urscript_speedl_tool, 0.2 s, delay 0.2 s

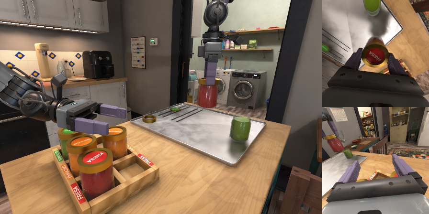R -118 157 387, 98 10 -18, -18 0 -98, 94. L 174 80 598, 1 100 0, -16 0 -99, 72. Base. Camera 330, 0 30 95, 100 -1 0

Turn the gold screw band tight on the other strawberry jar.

speedl(in_tool([0.006, -0.219, 0.040, 0.00, 0.00, 0.00]), a=5) # right
rq_move(0) # right
speedl(in_tool([-0.218, 0.086, 0.008, 0.00, 0.02, -1.23]), a=5) # left
rq_move(94) # left
set_base([0.000, 0.000, 0.00])
